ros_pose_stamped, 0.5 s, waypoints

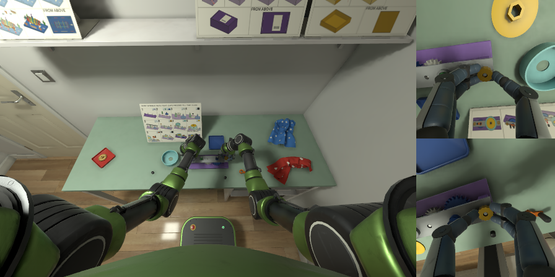R 540 -123 872, -2 -1 -100, -19 -98 1, 18, tips 0 -20 145, 12 15 146, -12 15 146. L 536 126 872, -1 -2 -100, 20 98 -2, 18, tips 0 19 145, 12 -17 147, -12 -16 146. Base. Head 0 57. Camera 103 0 1795, 54 0 -84, 0 -100 0
right_pose: {position: {x: 0.5396, y: -0.1231, z: 0.8723}, orientation: {x: 0.995, y: -0.096, z: -0.007, w: 0.006}}
right_gripper: {position: 0.0179}
right_thumb: {thumb_x: 0.0000, thumb_y: -0.0197, thumb_z: 0.1449}
right_index: {index_x: 0.0115, index_y: 0.0153, index_z: 0.1462}
right_middle: {middle_x: -0.0115, middle_y: 0.0153, middle_z: 0.1460}
left_pose: {position: {x: 0.5357, y: 0.1261, z: 0.8717}, orientation: {x: -0.103, y: -0.995, z: 0.011, w: 0.005}}
left_gripper: {position: 0.0180}
left_thumb: {thumb_x: 0.0000, thumb_y: 0.0186, thumb_z: 0.1450}
left_index: {index_x: 0.0115, index_y: -0.0167, index_z: 0.1469}
left_middle: {middle_x: -0.0115, middle_y: -0.0163, middle_z: 0.1462}
base: {forward: 0.0000, left: 0.0000, turn_left: 0.000}
head: {pan: 0.001, tilt: 1.000}

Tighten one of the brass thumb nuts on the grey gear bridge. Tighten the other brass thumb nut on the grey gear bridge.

right_pose: {position: {x: 0.5407, y: -0.1222, z: 0.8734}, orientation: {x: 0.909, y: -0.417, z: -0.002, w: -0.003}}
right_gripper: {position: 0.0032}
right_thumb: {thumb_x: 0.0000, thumb_y: -0.0068, thumb_z: 0.1402}
right_index: {index_x: 0.0115, index_y: 0.0062, index_z: 0.1435}
right_middle: {middle_x: -0.0115, middle_y: 0.0064, middle_z: 0.1423}
left_pose: {position: {x: 0.5372, y: 0.1260, z: 0.8731}, orientation: {x: -0.426, y: -0.905, z: 0.001, w: 0.001}}
left_gripper: {position: 0.0034}
left_thumb: {thumb_x: 0.0000, thumb_y: 0.0056, thumb_z: 0.1402}
left_index: {index_x: 0.0115, index_y: -0.0062, index_z: 0.1435}
left_middle: {middle_x: -0.0115, middle_y: -0.0090, middle_z: 0.1439}
base: {forward: -0.0002, left: -0.0002, turn_left: 0.000}
